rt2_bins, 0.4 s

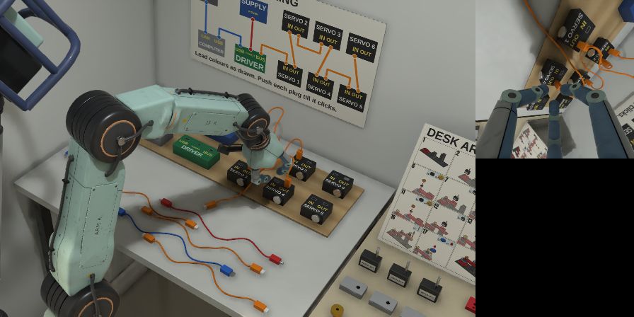R 510 -115 120, 46 -4 -89, 89 -4 46, 23, tips 0 -19 146, 17 9 146, -17 9 146. Base. Camera -564 -673 1152, 66 40 -64, 56 -83 5

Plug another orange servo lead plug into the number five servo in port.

0 108 154 131 134 179 104 212 128 128 128 128 128 128 128 128 128 128 128 128
